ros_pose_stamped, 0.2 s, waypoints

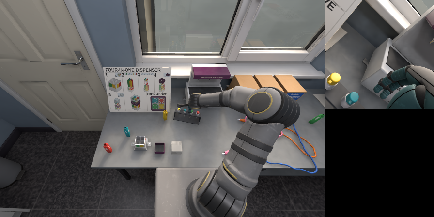R 532 -8 109, -1 0 -100, 97 -24 -1, 46, tips 13 10 104, 20 69 105, 5 69 105. Base. Head 0 52. Camera 15 159 772, 62 0 -79, 0 -100 0
pose: {position: {x: 0.5324, y: -0.0085, z: 0.1091}, orientation: {x: -0.787, y: -0.617, z: 0.002, w: 0.002}}
gripper: {position: 0.0465}
thumb: {thumb_x: 0.0130, thumb_y: 0.0097, thumb_z: 0.1045}
index: {index_x: 0.0202, index_y: 0.0686, index_z: 0.1055}
middle: {middle_x: 0.0052, middle_y: 0.0690, middle_z: 0.1052}
base: {forward: 0.0000, left: 0.0000, turn_left: 0.000}
head: {pan: 0.001, tilt: 0.908}

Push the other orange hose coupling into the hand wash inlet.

pose: {position: {x: 0.5369, y: -0.0040, z: 0.0635}, orientation: {x: -0.787, y: -0.616, z: 0.003, w: 0.002}}
gripper: {position: 0.0463}
thumb: {thumb_x: 0.0130, thumb_y: 0.0099, thumb_z: 0.1045}
index: {index_x: 0.0202, index_y: 0.0684, index_z: 0.1055}
middle: {middle_x: 0.0052, middle_y: 0.0687, middle_z: 0.1052}
base: {forward: 0.0001, left: 0.0006, turn_left: 0.000}
